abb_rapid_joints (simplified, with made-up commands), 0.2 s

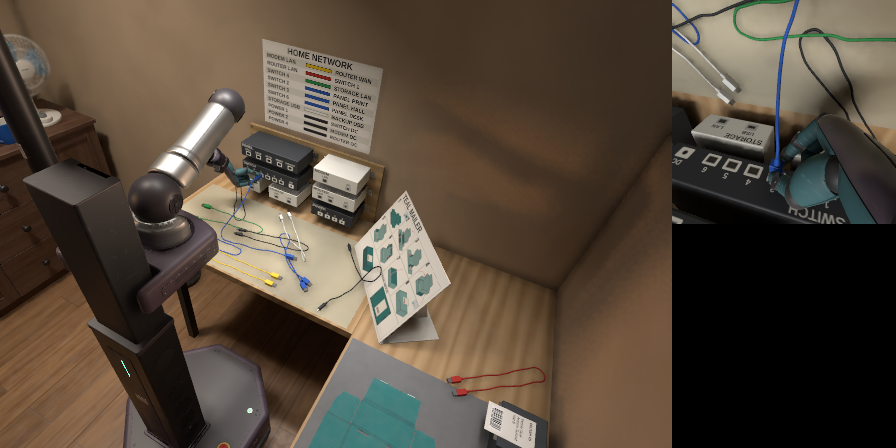R joints -9 74 36 81 -103 68 -50, 626 143 137, 79 -59 -14, -14 4 -99, 0, tips 18 36 123, 17 56 126, 7 45 63, -10 43 56, -22 42 51. Torso joints 782. Base. Camera -411 -650 997, 71 29 -64, 45 -89 9
MoveAbsJ [-8.9,74.3,35.8,81.3,-103.0,67.7,-49.6], v10, fine, tool0;
g_MoveTo 0.0;
Set_thumb [18.3,36.5,123.3];
Set_index [16.8,56.3,125.7];
Set_middle [6.5,45.0,63.2];
Set_ring [-10.0,42.8,56.1];
Set_little [-21.9,41.9,51.0];
Set_torso [782.3];
Set_base [0.0,0.0,0.0];

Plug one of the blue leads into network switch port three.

MoveAbsJ [-8.7,74.4,35.7,80.1,-103.3,67.2,-50.6], v40, fine, tool0;
Set_thumb [20.6,68.4,107.6];
Set_index [23.1,21.7,105.5];
Set_middle [6.5,45.0,63.1];
Set_ring [-10.5,42.3,56.6];
Set_little [-21.5,41.9,51.0];
Set_base [0.3,-0.2,0.0];
